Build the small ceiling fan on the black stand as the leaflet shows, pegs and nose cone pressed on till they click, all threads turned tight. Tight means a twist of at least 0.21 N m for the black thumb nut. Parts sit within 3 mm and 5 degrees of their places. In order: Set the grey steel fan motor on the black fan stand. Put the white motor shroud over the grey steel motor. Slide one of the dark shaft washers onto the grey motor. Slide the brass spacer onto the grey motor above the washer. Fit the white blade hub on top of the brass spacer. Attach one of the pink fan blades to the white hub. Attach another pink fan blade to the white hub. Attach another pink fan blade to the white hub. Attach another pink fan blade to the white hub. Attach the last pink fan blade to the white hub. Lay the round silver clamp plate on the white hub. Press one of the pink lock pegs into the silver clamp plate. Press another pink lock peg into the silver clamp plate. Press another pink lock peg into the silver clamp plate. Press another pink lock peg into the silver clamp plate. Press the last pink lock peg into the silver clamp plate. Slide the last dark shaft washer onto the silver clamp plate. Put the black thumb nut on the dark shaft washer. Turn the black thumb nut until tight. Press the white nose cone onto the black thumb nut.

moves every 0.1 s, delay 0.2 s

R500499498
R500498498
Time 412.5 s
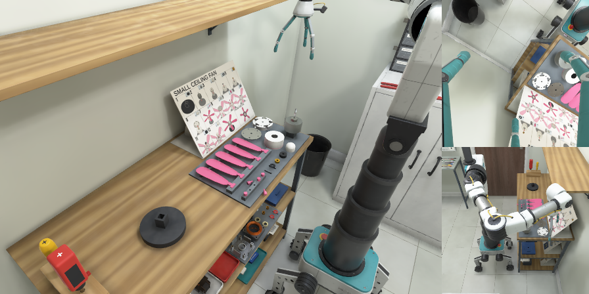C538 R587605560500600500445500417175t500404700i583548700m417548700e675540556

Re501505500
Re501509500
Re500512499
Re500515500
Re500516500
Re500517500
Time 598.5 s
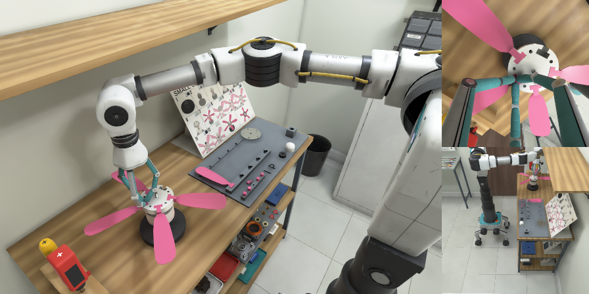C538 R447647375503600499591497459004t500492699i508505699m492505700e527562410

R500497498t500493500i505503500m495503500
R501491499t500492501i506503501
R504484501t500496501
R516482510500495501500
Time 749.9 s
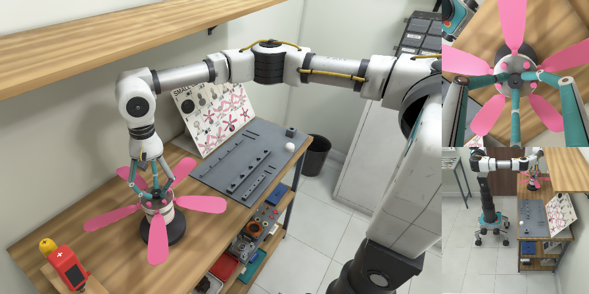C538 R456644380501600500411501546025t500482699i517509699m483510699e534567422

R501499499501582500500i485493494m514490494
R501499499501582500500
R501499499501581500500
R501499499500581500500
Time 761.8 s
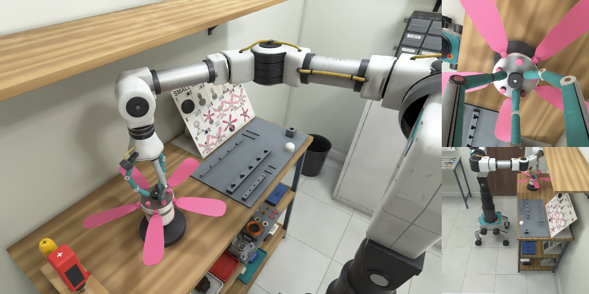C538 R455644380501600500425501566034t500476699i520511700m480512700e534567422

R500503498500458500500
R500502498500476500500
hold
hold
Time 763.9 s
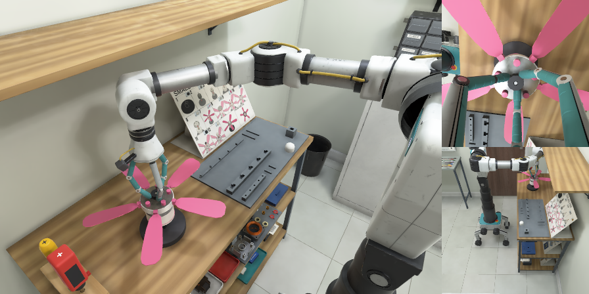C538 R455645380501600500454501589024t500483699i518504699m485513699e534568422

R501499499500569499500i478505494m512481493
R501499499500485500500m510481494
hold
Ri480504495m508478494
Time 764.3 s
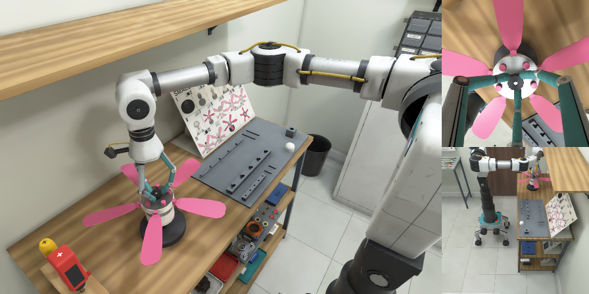C538 R455645380501600500527500596023t500483698i517505699m486514699e534568422

hold
hold
R501499499500500500500i486500496m514483494
hold
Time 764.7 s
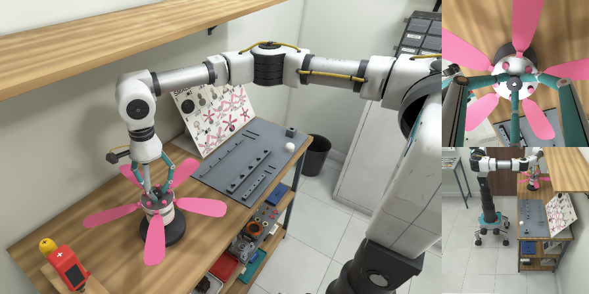C538 R455645380500600500489500599024t500482699i512509698m481510699e534568422

hold
Ri487498496m515484493
hold
R501499499
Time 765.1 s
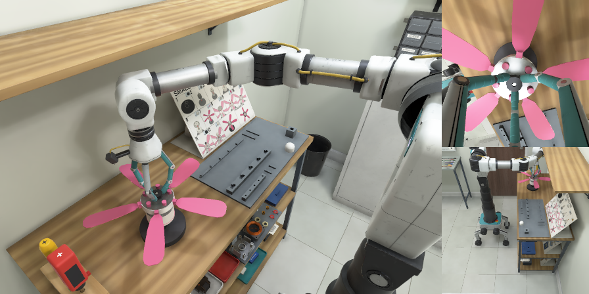C538 R455645380500600500491500600024t500482699i512510698m480510700e534568422

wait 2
Ri489498497m516485494
R502499498500498500500t500506498i493499498m510491496
R503499498500495500500t500501500i499500500m502498500
R503499498500491500500t500499500i500501500m499500500
R503497498500485500500t500499500i501501500m498500500
R502496498500475500500t500498500m498500500
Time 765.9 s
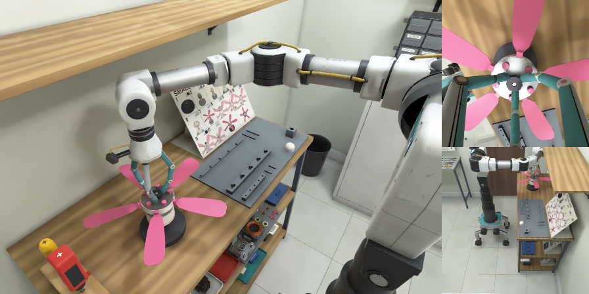C538 R455645380500600500487500599026t500481699i514510699m480511700e534568422

R501495499500456500500t500498500i500501499m497501500
R501495498500439500500m499501500
R500496498500427500500
R500498498500423500500m501499500
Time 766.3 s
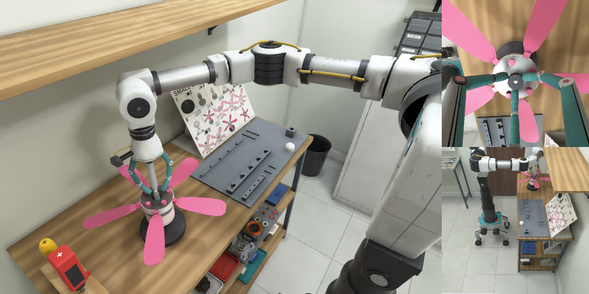C538 R455645380500600500458501591031t500479699i516512699m478512700e534568423

R500500498500421500500m501499500
R501502499500427500500
R501503499500443500500i499498500
R501503499500462500500i500499500
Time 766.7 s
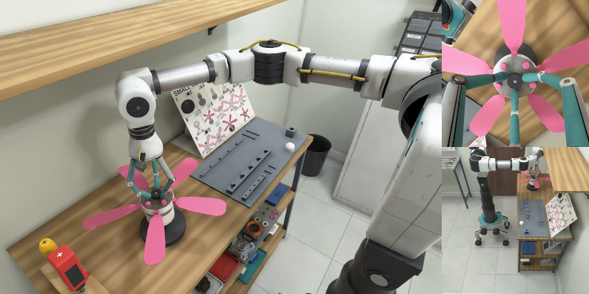C538 R455644380500600500402501521031t500478699i515512698m479511700e534567422

R500502498500479500500
R500501498
Ri499499500
hold
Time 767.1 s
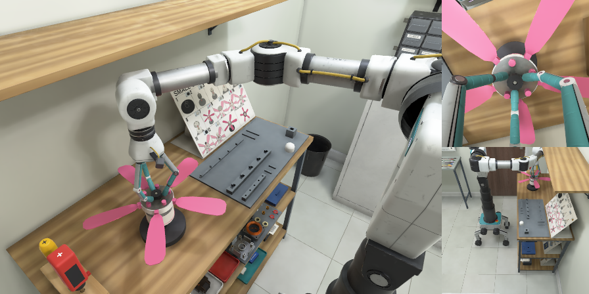C538 R455645380501600500401501488031t500478699i516512699m479511700e534567422

hold
Rt500500501i502498501m503500500
Rt500503501i499497501m506498500
Rt500504501i498497501
Rt500501500i501499501m505497500
Rt500508497i491494496m511494496
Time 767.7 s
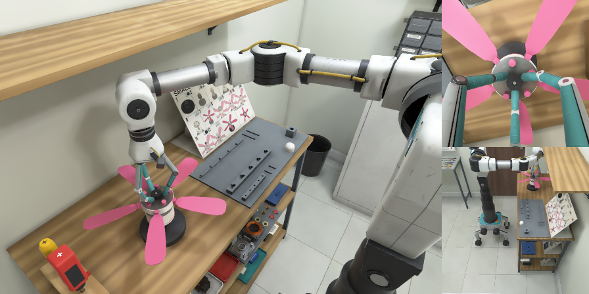C538 R455645380501600500401501486028t500479700i516510699m481511700e534567422

Rt500518493i478487490m522487490
Rt500527489i467481484m533481484
Rt500524491i470483486m530482486
Rt500517494i477487490m522486490
hold
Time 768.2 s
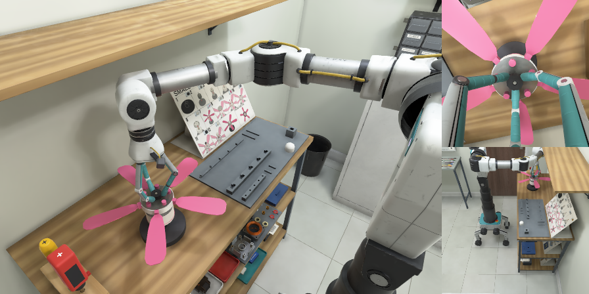C538 R455645380501600500401501486023t500482699i514509699m484510699e534567422

hold
R501499499500506500500
R501498499500512500500
R501498500500519500500
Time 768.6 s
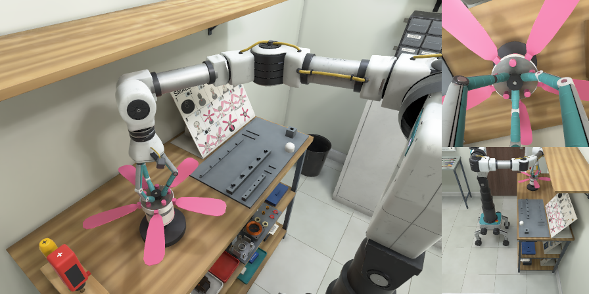C538 R455645380501600500401500486023t500482699i514509699m484510699e534567422

R501498500500523500500
R501498499500525500500t500519493i473486488m525483488
R501498499500525500500t500522492i468486486m526480487
R501498499501519500500t500524491i465486484m528476485
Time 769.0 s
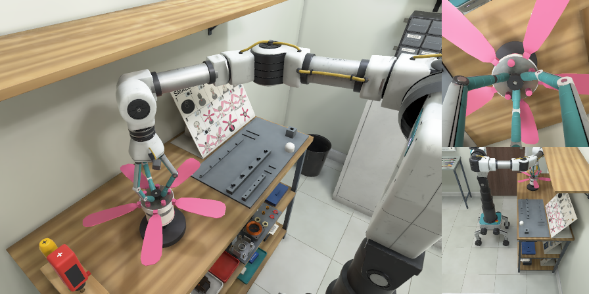C538 R455645380500600500400500506023t500482699i516507699m486512699e534568423

Ri464487484m527474485
Ri463489484m526472485
R501498499500502500500i463490484m525471485
hold
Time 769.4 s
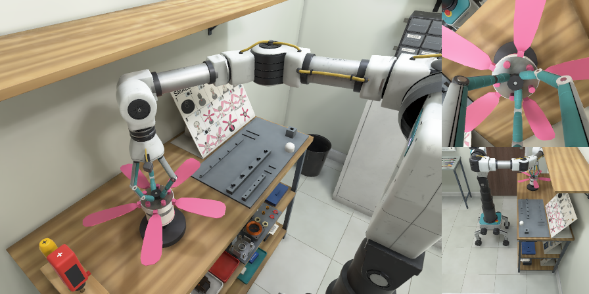C538 R456645380500600500403500525022t500483698i516505699m487514699e534567423

Ri462492484m525470485
R501498500500502500500m524469485
R501498500500509500500i461493484m524468485
R501498500500518500500
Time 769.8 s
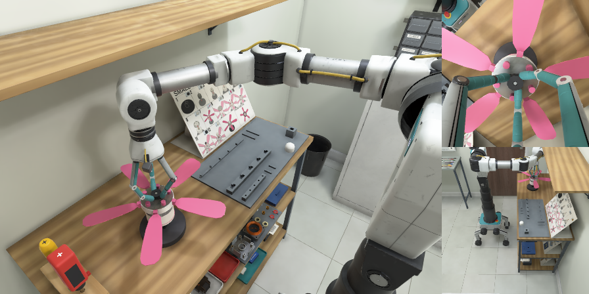C538 R455645380500600500403500526022t500483698i516505699m487514699e534568423

R501498500500525500500t501523492i461495484m523467484
R501498500501528500500
R501498500501522499500t501523492i460497484m523465484
Rt501523492i462493484m521464484
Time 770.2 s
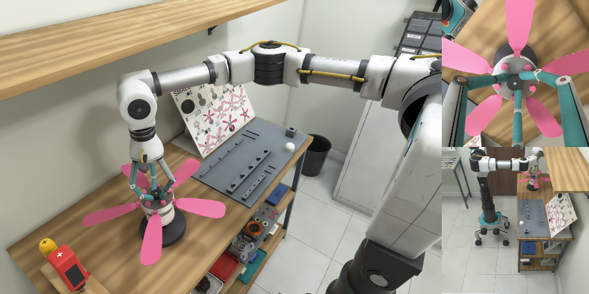C538 R455645380500600499408500539022t500483698i515505699m486514699e534568423

Rt501524492i465488484m521464484
hold
R502498500500501500500
Rt501524491i467488484m521463483
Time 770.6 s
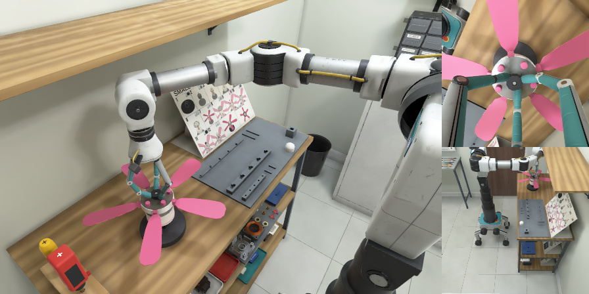C538 R455645380501600500416501555022t500482698i511511699m486513699e534567422

R501499499500500500500
hold
Rt501525491i468488485
hold
Rt501521493i473490489m519469487
R503498499t500509497i488496496m509489496
Rt500499500i500501500m499500500
R503498500t500499500i500501500m499500500
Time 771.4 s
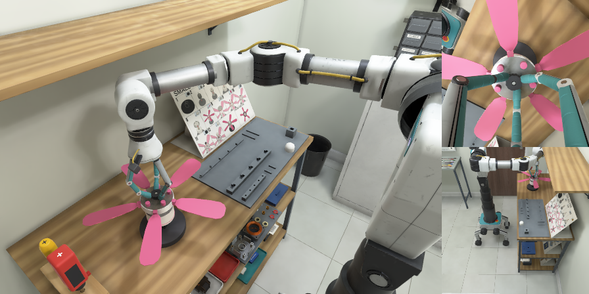C538 R455645380501600500416501554022t500481699i511510698m486512699e534568422

R502498499500501500500t500498500i500501499m497499500
Rt500498500i500501499m497499500
R501499499500500500500
R501499499t500501500
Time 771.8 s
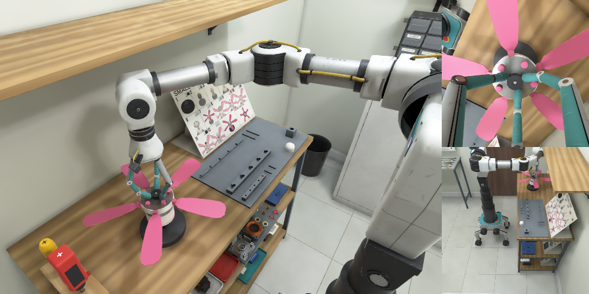C538 R455645380501600500416501555029t500479699i515512699m484514699e534567423

R501498499500501500500t500501500
R502493500i498500499
R505486502500502500500i497499499
R517484512500506500500
R532488525500511500500i496498499
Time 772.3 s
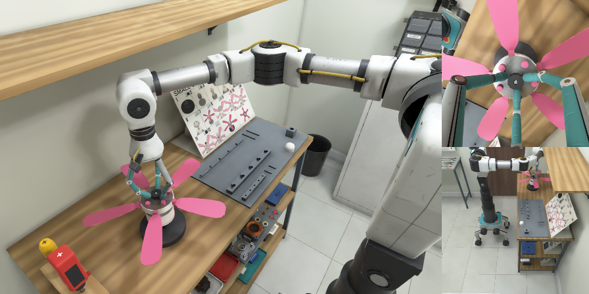C538 R456644380501600500417501556030t500479699i516513698m483514699e534567423

R547493539500517500500t500499500i501500500m499500500
R557497547500520500500t500498500i505501501m498499500
R563498551500522500500i506500501m498499500
R565499551500523499500t500499500i505500501m498499500
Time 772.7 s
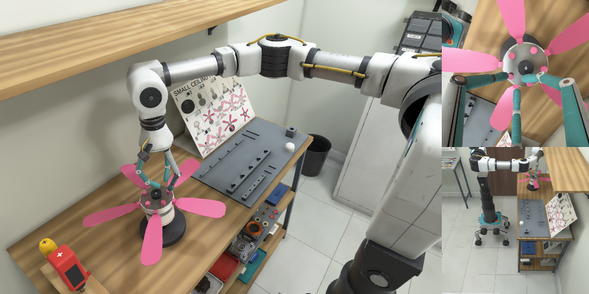C538 R463641387500600500423500563028t500479699i513512698m482514699e540565432

R565499551500523499500t500499501
R564499551500523499500
R564501551500523499500
R564504551500523499500
